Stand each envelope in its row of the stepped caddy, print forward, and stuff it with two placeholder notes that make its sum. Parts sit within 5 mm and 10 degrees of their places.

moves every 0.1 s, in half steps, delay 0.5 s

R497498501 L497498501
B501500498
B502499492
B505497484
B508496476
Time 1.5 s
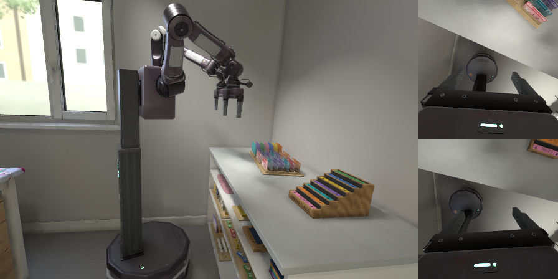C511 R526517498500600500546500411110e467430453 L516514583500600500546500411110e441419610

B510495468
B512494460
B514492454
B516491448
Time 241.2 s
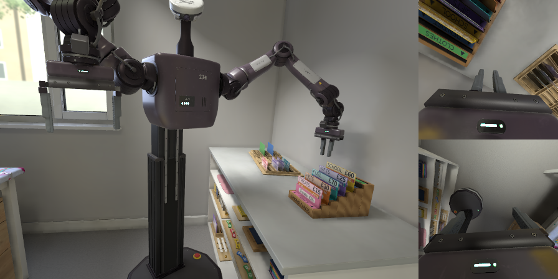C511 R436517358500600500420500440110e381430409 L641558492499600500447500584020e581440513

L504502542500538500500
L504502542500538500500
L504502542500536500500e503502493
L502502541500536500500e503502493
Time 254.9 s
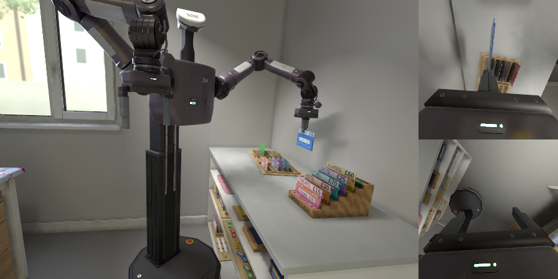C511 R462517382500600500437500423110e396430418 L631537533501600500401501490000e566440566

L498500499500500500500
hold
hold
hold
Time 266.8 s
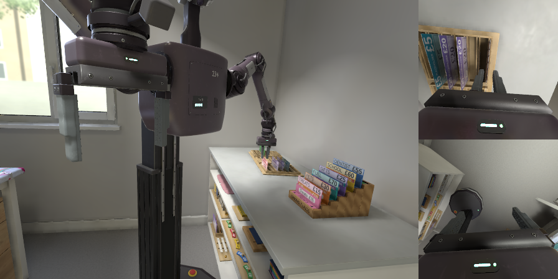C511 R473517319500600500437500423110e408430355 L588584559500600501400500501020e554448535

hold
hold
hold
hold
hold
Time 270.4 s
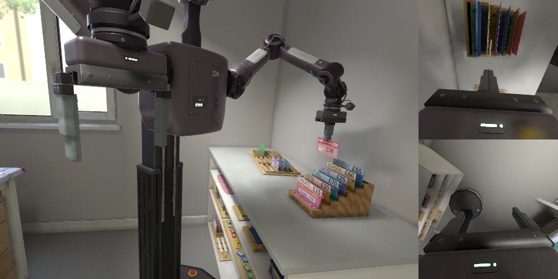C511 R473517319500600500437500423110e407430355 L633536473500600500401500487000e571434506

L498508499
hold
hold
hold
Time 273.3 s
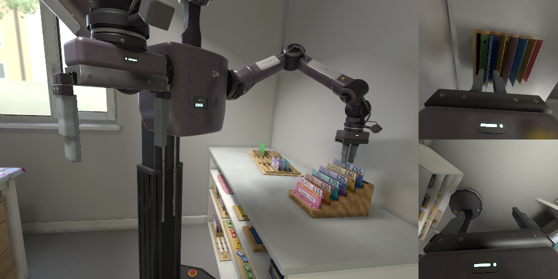C511 R473517319500600500437500423110e407430355 L644555456500600502401500484020e586448491

L487478545
L482486574
L478498592500504500500
L476510601500508500500
L476516601500508500500
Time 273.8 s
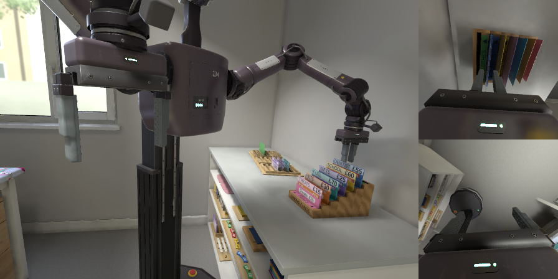C511 R473517319500600500437500423110e407430355 L644554456500600502401500484020e586448491

L476520600500506500500
L475522599500504500500e472506549
L474522601500504500500
L474520601500504500500
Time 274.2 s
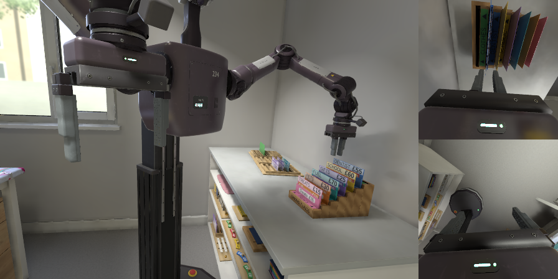C511 R473517319500600500437500423110e407430355 L640552473500600502401500486020e581446503

L474522601502504501500
L474522601502506501500
L474522601500506500500
L475520599500504500500
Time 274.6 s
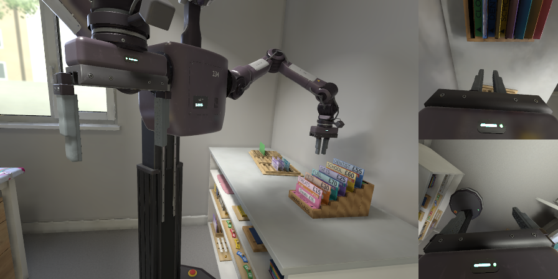C511 R473517319500600500437500423110e407430355 L634557498500600501400500491020e572448519

L475520599500504500500
L476524601500506500500
L475526599500506500500
L475530592501506498500
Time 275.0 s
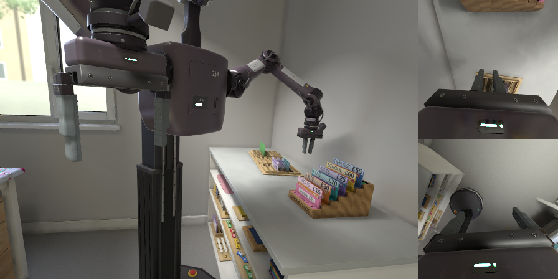C511 R473517319500600500437500423110e407430355 L629562517500600501400500495020e568448524

L478532587501504498500
L481534571
L486534551
L491528529
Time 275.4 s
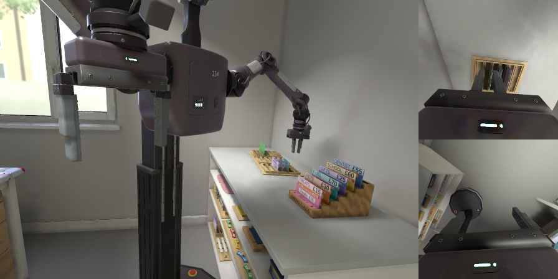C511 R473517319500600500437500423110e408430355 L624568539499600500400499499020e565449528

L495518511
L497508501
hold
hold
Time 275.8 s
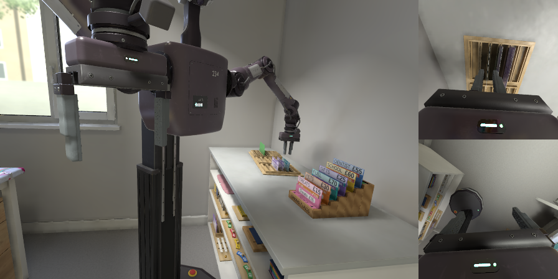C511 R473517319500600500437500423110e408430355 L620575556500600500400500501020e565454531

hold
L497504501
L500512500498500499500
L500520500
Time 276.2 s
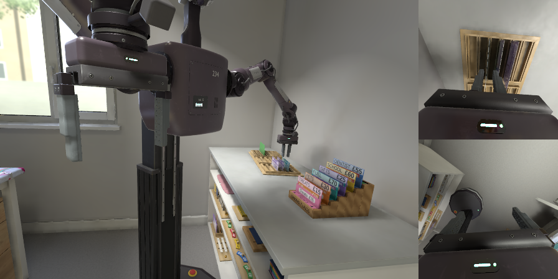C511 R473517319500600500437500423110e408430355 L619579559500600501400500501020e566458532

L500524500
L498518499
L498510499
hold
L496500500
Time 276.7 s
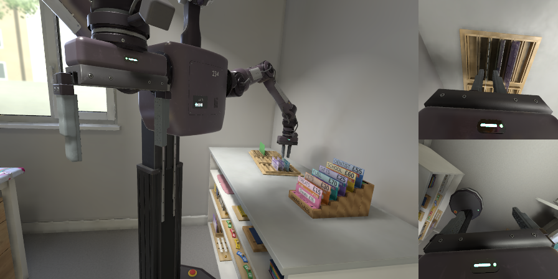C511 R473517319500600500437500423110e408430355 L620581559500600500400500501020e566459532

L496498500500500500480
hold
hold
hold
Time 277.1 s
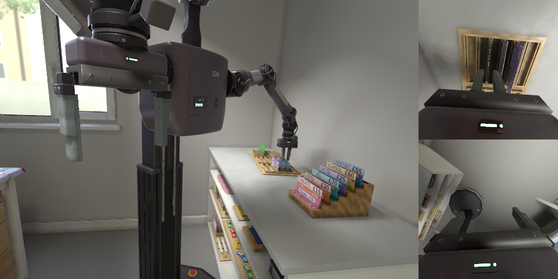C511 R473517319500600500437500423110e408430355 L620585559500600500400500501020e567463532

hold
hold
hold
hold
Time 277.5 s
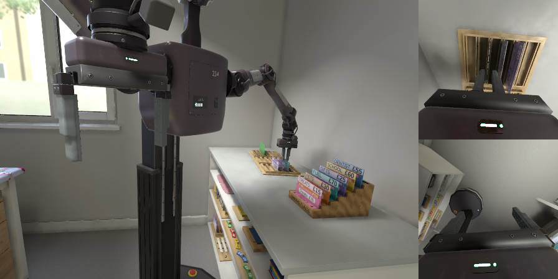C511 R473517319500600500437500423110e408430355 L620585559500600500400500501002e567463532

L498486499
L498472499
L498446495
L499426488
L503414470e485436480
L506414452
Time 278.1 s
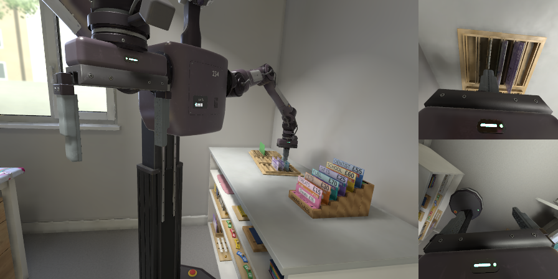C511 R473517319500600500437500423110e408430355 L620585559500600500400500501000e567463532

L509422435
L512434424500496500500
L514444416500494500500
L514452411500494500500
